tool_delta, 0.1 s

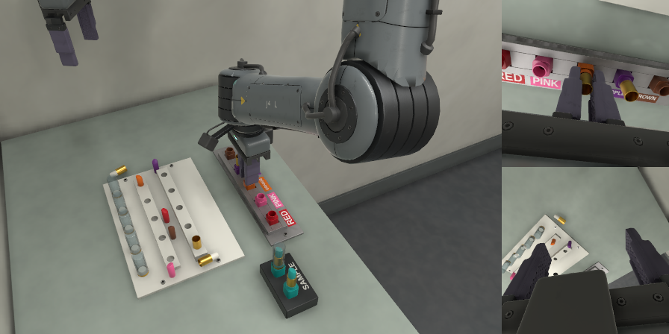R -340 404 781, 0 100 0, 11 0 99, 94. L -12 622 638, 0 100 0, -42 0 91, 15. Base. Camera 668, -1 69 73, 100 1 0

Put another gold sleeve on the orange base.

R500500500 L499500501500500500511 B500500500
